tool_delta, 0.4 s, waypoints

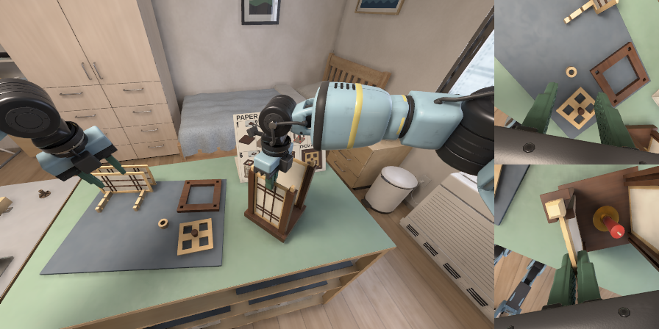R 68 382 353, 1 100 0, 62 0 79, 5. L -343 320 322, 0 96 26, 69 -19 70, 44. Base. Camera 608, 0 66 75, 100 0 0

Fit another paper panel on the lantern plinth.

R499501502500500500515 L500500500 B500500500
